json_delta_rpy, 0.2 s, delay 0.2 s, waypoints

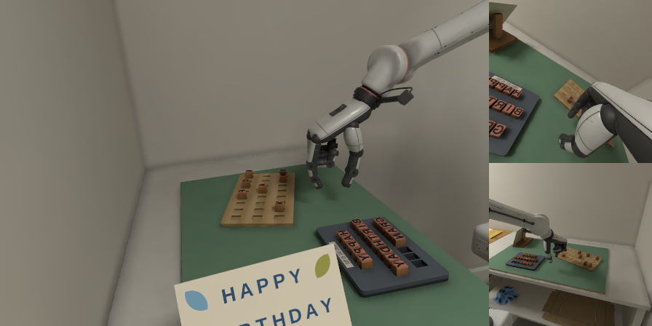R 485 -239 88, 3 1 -100, 96 -28 2, 25, tips 21 34 177, 21 99 178, 9 62 105, -14 57 94, -30 56 84. Base. Camera 890 456 431, -25 -91 -34, -95 30 -9

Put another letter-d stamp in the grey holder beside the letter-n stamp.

{"arm": {"position": {"x": 11.3, "y": -102.6, "z": -0.4}, "rotation": {"roll": -1.1, "pitch": -0.3, "yaw": -4.5}, "thumb": {"thumb_x": -0.1, "thumb_y": 0.1, "thumb_z": 0.0}, "index": {"index_x": 0.2, "index_y": -1.2, "index_z": -0.1}, "middle": {"middle_x": -0.1, "middle_y": 0.2, "middle_z": 0.4}, "ring": {"ring_x": 0.0, "ring_y": 0.1, "ring_z": 0.3}, "little": {"little_x": -0.1, "little_y": 0.1, "little_z": -0.4}}, "base": {"forward": 0.0, "left": -0.1, "turn_left": 0.0}}
